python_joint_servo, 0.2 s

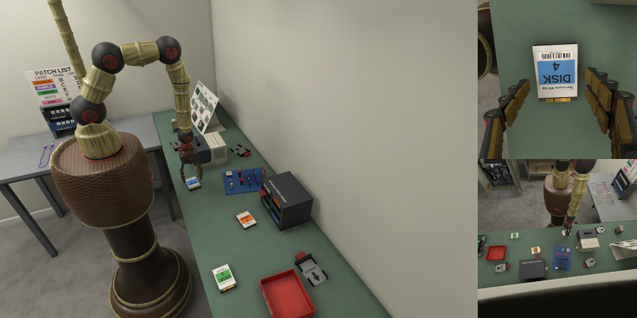R joints -22 35 45 103 4 -3 87, 381 139 58, -1 -1 -100, 94 34 -1, 80. Torso joints 489. Base. Camera 519 -1020 1036, 9 79 -60, 99 -13 -2
arm.servo_j([-0.377, 0.611, 0.781, 1.805, 0.078, -0.049, 1.523])
arm.gripper.move(0.080)
torso.move(0.489)
base.move(0.000, 0.000, 0.000)

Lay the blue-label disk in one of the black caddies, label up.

arm.servo_j([-0.376, 0.604, 0.807, 1.784, 0.010, -0.052, 1.587])
